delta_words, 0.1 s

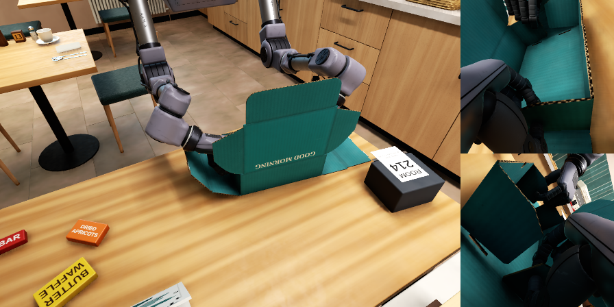R -7 524 530, 38 87 -30, 90 -27 35, 0, tips 16 33 109, 21 46 109, 5 46 62, -12 43 56, -28 41 51. L 202 531 644, -7 100 0, 71 5 70, 0, tips 14 -34 108, 21 -47 106, 5 -49 65, -12 -42 56, -28 -39 51. Base. Camera 567, -3 66 75, 100 4 0

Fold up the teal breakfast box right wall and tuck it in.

R down 6 away 4 tipaway 1t507519491i499485485m500499501r500499500l500499500 L right 1 down 13 away 1 tipnear 3 cw 3 tipright 3t504482491i499510494m500502501r500500500l500500500 B500500500
